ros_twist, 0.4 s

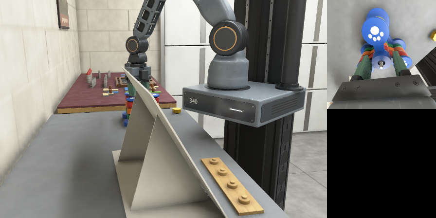R 191 -340 125, 0 0 -100, -100 2 0, 54. Base. Camera 924 614 360, -65 -72 -25, -74 68 -1

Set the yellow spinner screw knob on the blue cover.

twist: {linear: {x: -0.025, y: 0.003, z: 0.087}, angular: {x: 0.04, y: 0.00, z: 0.09}}
gripper: {position: 0.058}
cmd_vel: {linear: {x: 0.000, y: 0.000}, angular: {z: 0.000}}
